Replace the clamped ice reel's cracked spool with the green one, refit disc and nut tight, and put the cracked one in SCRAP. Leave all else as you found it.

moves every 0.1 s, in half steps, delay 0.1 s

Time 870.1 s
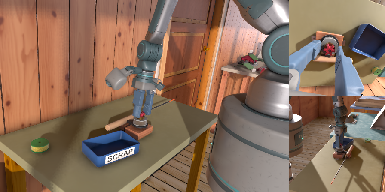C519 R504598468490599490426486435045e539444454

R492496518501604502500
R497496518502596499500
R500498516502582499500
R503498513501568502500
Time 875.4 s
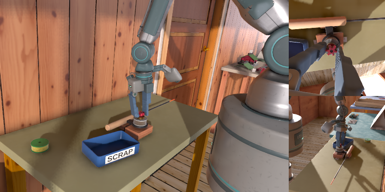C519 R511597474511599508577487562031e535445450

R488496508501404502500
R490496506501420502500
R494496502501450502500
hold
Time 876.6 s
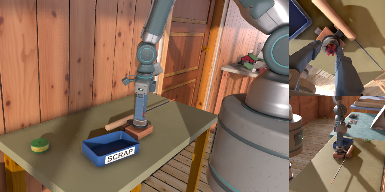C519 R509597476502599514519486597045e536444449

R504496505500506500500
R508496509500518500500
R512498505500548500500
R517498496500580500500
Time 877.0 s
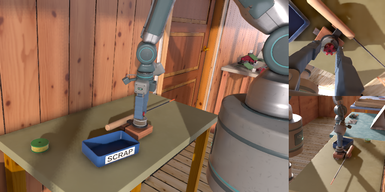C519 R509597477504599513529486595045e537444450

R519496489500598500500
R515496484500606500500
R513496481500610500500
R510498478499610498500
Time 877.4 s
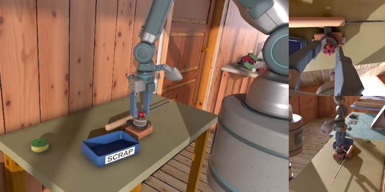C519 R513597475511599507586486549045e536444450

R506498476499608498500
R502496477500608500500
R496496477500608500500
R492496478500608500500
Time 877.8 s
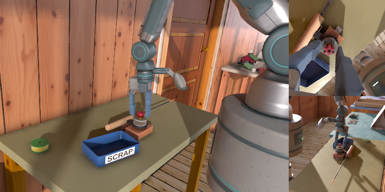C519 R513597470513599496594487468045e536445451

R487498482500608500500
R485498486498610501500
R484498490498610501500
R481496493498608501500
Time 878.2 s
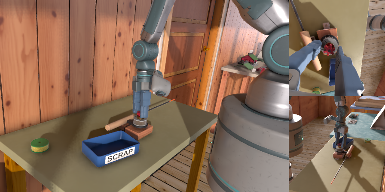C519 R510597467506599488539486409045e537445453

R479496497500608500500
R480496501500608500500
R480496507501608502500
R482496510501608502500
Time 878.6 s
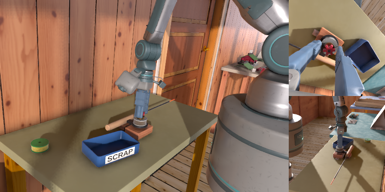C519 R505597467495599487459486410045e538445454

R486498515501608502500
R489498518501608502500
R494496518500604500500
R497496518500598500500
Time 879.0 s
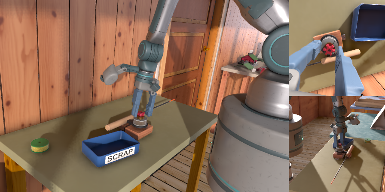C519 R502597470487599495406486470045e539444453

R500496516503584500500
R502496511503568500500
R503496510500560500500
R506498510500558500500
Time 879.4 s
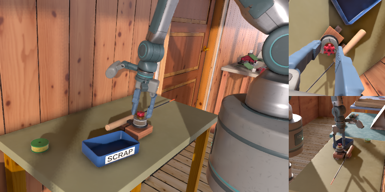C519 R502597473487599504405486529045e539443452

R508498509502558499500
R509498508502556499500
R509498508502556499500
R511496509502560499500
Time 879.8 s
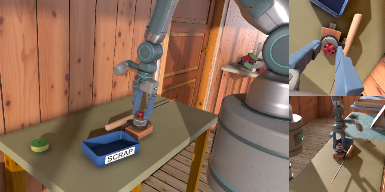C519 R503597476490599509426487566045e538443451

R511496509503566500500
R514496507503572500495
R514496501500558500500
R510496494500532500460
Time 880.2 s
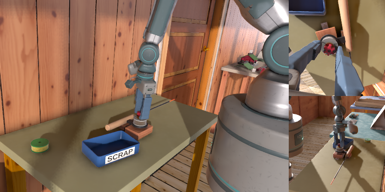C519 R506597477495599513466486593040e537443450

R505496490500512500460
hold
R499494498500500500500
hold
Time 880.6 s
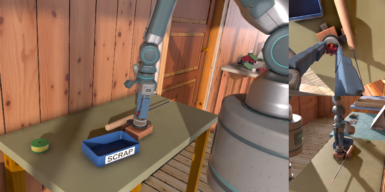C519 R507598476496599514475486596031e537443450

hold
R495494497500470500500
R492494494498442501500
R492494494498438501500
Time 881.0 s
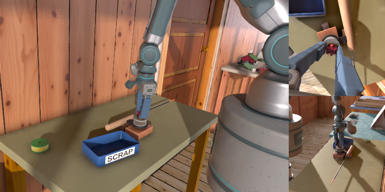C519 R506598476495599513460486591030e537443450

R493494492498444501500
R495494491498448501500
R495494491498448501500
R497494490498448501500
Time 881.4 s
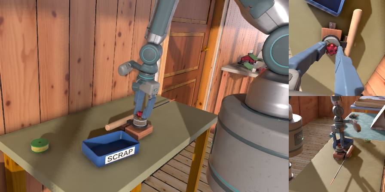C519 R505598475490599510430486570031e538443451

R497494490498450501500
R498494489499450498500
R498494489499448498500
R500494487498442501500
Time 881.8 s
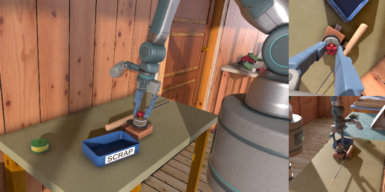C519 R504598474487599506409486539030e539443452

R501494486498432501500
R501494486499424498500
R504494483499412498500
R507494483498400501500
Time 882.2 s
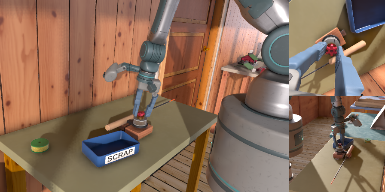C519 R504598472486599499401486490030e539443453

R510494484498394501500
R512494487499394498500
R515494490499394498500
R518494493498394501500
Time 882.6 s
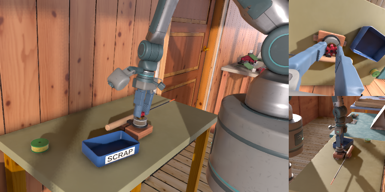C519 R505598469492599489445486417030e539444455

R517494496498394501500
R518494500500394500500
R518494503500394500500
R517494507499394498500
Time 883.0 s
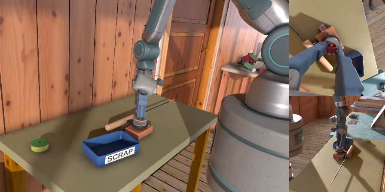C519 R508598468503599487522487403030e538445454

R516494510499394498500
R513494512497394500500
R510494515499394498500
R507494518499394498500
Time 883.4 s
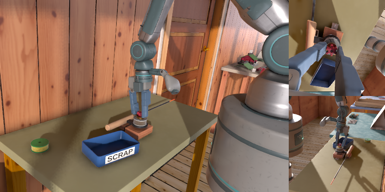C519 R511597469512599493586487450030e536446453

R504494517499394498500
R500494518500394500500
R496494517500394500500
R493492517500394500500
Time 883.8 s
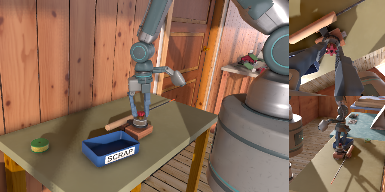C519 R512597472513599502597487519030e535445451

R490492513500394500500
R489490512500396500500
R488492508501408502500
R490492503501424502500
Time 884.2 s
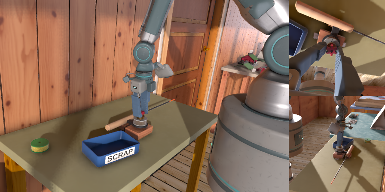C519 R510597475507599512546486588030e536444449

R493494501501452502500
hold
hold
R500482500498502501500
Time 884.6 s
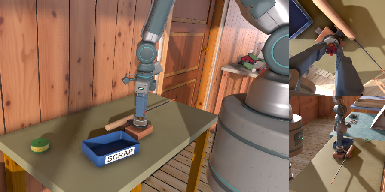C519 R509596476503599514518486597030e537443448

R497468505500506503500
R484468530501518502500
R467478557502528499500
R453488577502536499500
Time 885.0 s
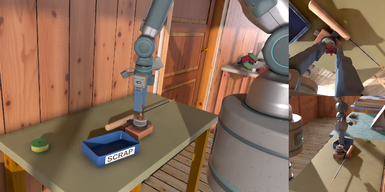C519 R507591478503599514524486596032e539440448

R448494587500538500500
R450506586498536501500
R453520577498534501500
R463544561501528502500
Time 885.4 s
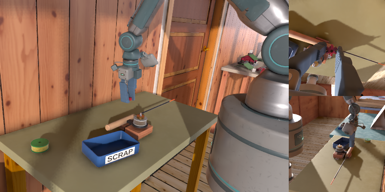C519 R496591497507599511549487586030e536449456

R474564543503520500500
R487578525503512500500
R495580510
R500570500
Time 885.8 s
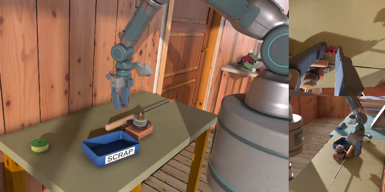C519 R489607508510599510562486577030e529464465

R502554496
R502536496501500502500
R502520499
R502508499
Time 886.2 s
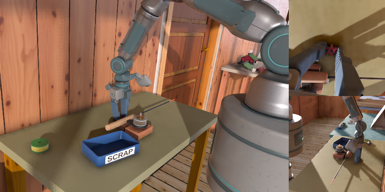C519 R489617507508599510562487577030e526474467

hold
hold
R502506499502500499510
hold
hold
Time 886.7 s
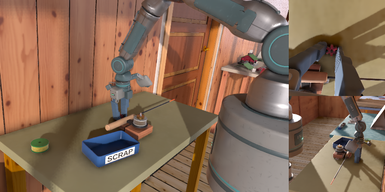C519 R489618507508599510563488577030e526474468

hold
R499508496
hold
hold
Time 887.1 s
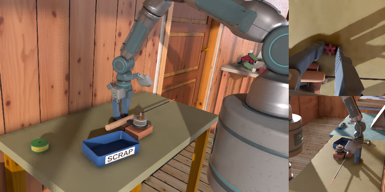C519 R490617509507599510563488577036e527474468

hold
R498502494
R499496496
R498480494
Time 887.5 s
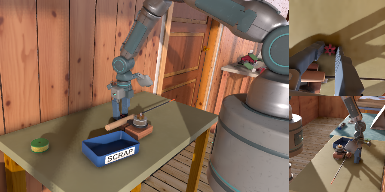C519 R490617509508599510563488577038e527474468

R499460493
R505428493
R511404491502498499500
R521400472500490500500
